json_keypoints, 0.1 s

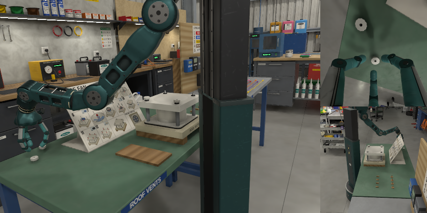R 609 -187 861, 0 0 -100, -69 73 0, 44, tips 0 -30 152, 26 15 153, -26 15 152. Base. Camera 190 777 1233, -11 -96 -26, -99 13 -6
{"arm": {"points": [608.5, -186.7, 981.1, 630.6, -209.7, 861.1, 586.7, -163.3, 861.2], "thumb": [0.0, -30.0, 152.3], "index": [26.3, 15.2, 152.8], "middle": [-26.3, 15.2, 152.4]}, "base": [0.0, 0.0, 0.000]}

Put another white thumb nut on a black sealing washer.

{"arm": {"points": [609.0, -175.3, 963.7, 630.9, -198.2, 843.6, 587.0, -152.0, 843.7], "thumb": [0.0, -29.3, 152.4], "index": [26.1, 15.5, 152.7], "middle": [-26.2, 15.6, 152.4]}}
